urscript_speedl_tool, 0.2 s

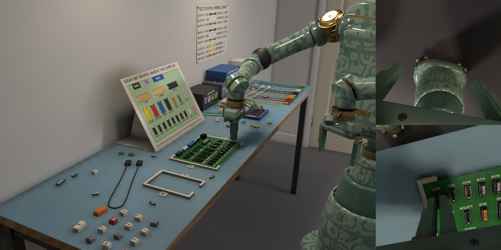R 181 535 1339, 0 100 1, -47 0 -88, 6. L 466 479 1048, -1 100 0, -50 0 86, 110. Base. Camera 574, 0 34 94, 100 0 0

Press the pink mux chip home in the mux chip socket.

speedl(in_tool([0.000, 0.001, 0.002, 0.00, 0.00, 0.02]), a=5) # right
rq_move(254) # right
speedl(in_tool([0.000, 0.000, 0.000, 0.00, 0.00, 0.00]), a=5) # left
rq_move(0) # left
set_base([0.000, 0.000, 0.00])
